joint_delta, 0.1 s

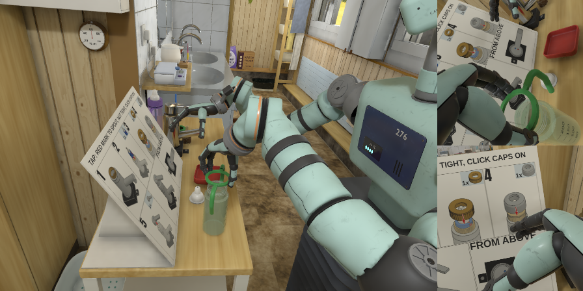R joints 33 34 2 122 60 -99 110, 559 -229 167, 44 63 -64, 82 -57 -1, 81, tips 13 -11 103, 18 89 104, 3 89 106. L joints 83 41 -54 104 96 -85 49, 499 -10 163, 0 1 -100, -60 80 0, 54, tips 13 -5 105, 18 -72 105, 3 -72 106. Torso joints 230. Base. Camera 609 488 521, -18 -86 -48, -98 16 7

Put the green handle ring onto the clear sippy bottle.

R501500500501501499501500t500500500i500500500m500500500 L499501494501495507499485t500494500i500504500m500503500 B500500500
